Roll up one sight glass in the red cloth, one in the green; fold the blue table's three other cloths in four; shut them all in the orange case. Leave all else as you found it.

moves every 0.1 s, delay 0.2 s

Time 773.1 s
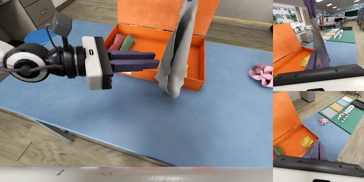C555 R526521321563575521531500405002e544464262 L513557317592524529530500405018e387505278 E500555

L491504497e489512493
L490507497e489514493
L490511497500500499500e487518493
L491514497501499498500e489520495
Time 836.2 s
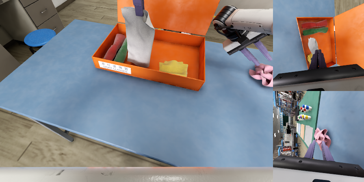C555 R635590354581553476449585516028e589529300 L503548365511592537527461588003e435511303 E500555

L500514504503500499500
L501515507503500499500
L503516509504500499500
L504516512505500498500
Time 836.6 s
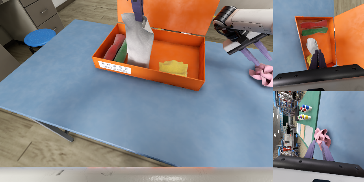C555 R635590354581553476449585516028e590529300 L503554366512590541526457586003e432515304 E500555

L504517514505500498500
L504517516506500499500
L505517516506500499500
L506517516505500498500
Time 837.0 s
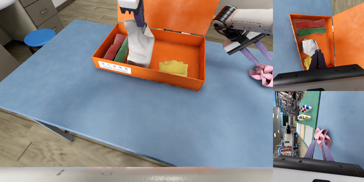C555 R635590354581553476449585516028e590529300 L505560370514587547525451584003e431519304 E500555

L505518517505500498500
L505517517505500498500
L505517516505500498500
L505517516505500499500
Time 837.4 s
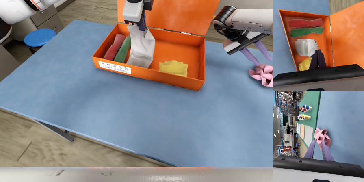C555 R635590354581553476449585516028e590529300 L507568378516583553524444579003e432524305 E500555

L505517516504500499500
L505517517504500499500
L505517516504500499500
L505517516504500498500
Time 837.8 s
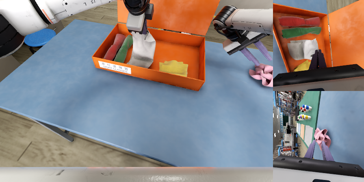C555 R635590354581553476449585516028e590529300 L509575385517579559523439576003e434529305 E500555

L504517516504500499500
L504516515504500499500
L505515514503500499500
L504514514502500499500
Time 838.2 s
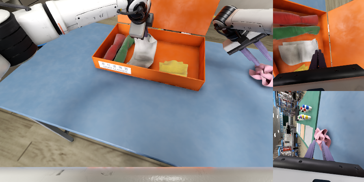C555 R635590354581553476449585516028e590529300 L511583392519575563522434572003e437534306 E500555

L504515513502500499500
L504514513
L503514512502500500500
L503512511502500500500
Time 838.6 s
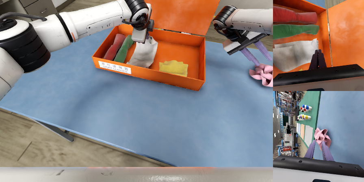C555 R635590354581553476449585516028e590529300 L513591399520573566521431570003e444539305 E500555

L503510509502500499500
L502507507
L501505504501500500500
L501502502
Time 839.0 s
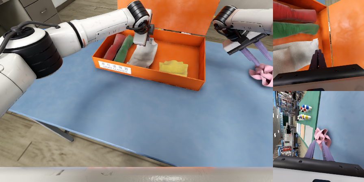C555 R635590354581553476449585516028e590529300 L514595403520571567521430568003e447542305 E500555

hold
hold
hold
hold
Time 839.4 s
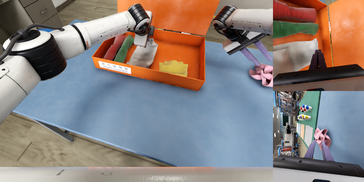C555 R635590354581553476449585516028e590529300 L515596404520571568521429568003e449543304 E500555

L500498501
L500496502501500500500
L501494503
L501492504502500499500
L502489505503500499500
L502487506503500499500
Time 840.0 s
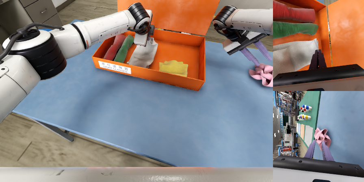C555 R635590354581553476449585516028e590529300 L515595405520570569521429567003e449542305 E500555

L502486507502500499500
L502486507502500499500
L503486506503500499500
L502485506503500499500
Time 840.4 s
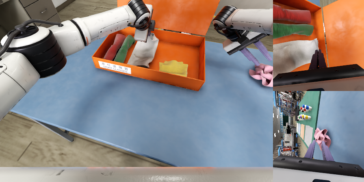C555 R635590354581553476449585516028e590529300 L516590407521567571520426564003e450540305 E500555

L502485506503500499500
L501486506503500499500
L501486505503500499500
L501486505
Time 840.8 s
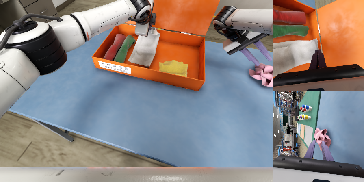C555 R635590354581553476449585516028e590529300 L517583410522564573518423561003e451538305 E500555

L501487505502500500500
L502490504502500500500
L501493503502500499500
L501496502
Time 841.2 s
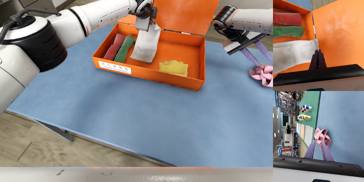C555 R635590354581553476449585516028e590529300 L517577412523561576518421559003e452536305 E500555

L500498501
hold
hold
hold
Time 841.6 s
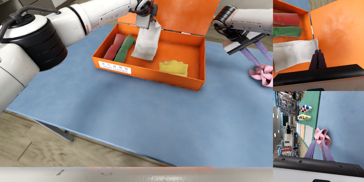C555 R635590354581553476449585516028e590529300 L518575413523560577517420557003e452535305 E500555

L500502500
L500503501
L500506501
L501509502
L501513503501500500500
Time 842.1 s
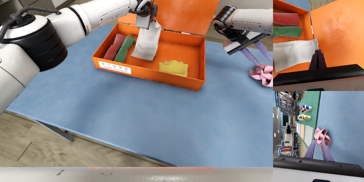C555 R635590354581553476449585516028e590529300 L518576413523560577517420557003e453536305 E500555

L501514503
L500514502
L501514501
L500515501
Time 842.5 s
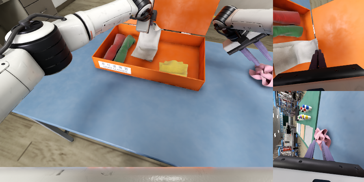C555 R635590354581553476449585516028e590529300 L518582414523559577517419557003e455539304 E500555

L500515500
L499515499
L499514498499500500500
L498512496
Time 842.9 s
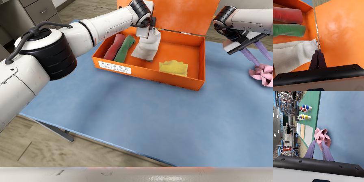C555 R635590354581553476449585516028e590529300 L518587414523559577517419557003e456542303 E500555

L499511493498501501500
L497509491497500501500
L497507488497500501500
L496505487497500501500e485497502
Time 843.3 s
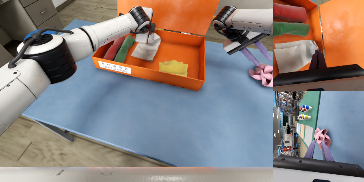C555 R635590354581553476449585516028e590529300 L517593413523561576518421558003e454544303 E500555

L495504486497500501500e485495503
L495502485497500501500
L496503485496500501500
L496502486496500501500
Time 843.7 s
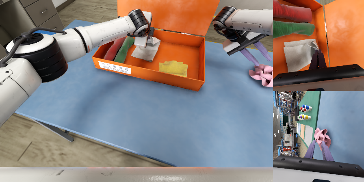C555 R635591354581553476449585516028e589529300 L516596407522564573519423561003e448544304 E500555

L495501485496500501500
L495500485496500501500
L495500486496500501500
L497501487496500501500
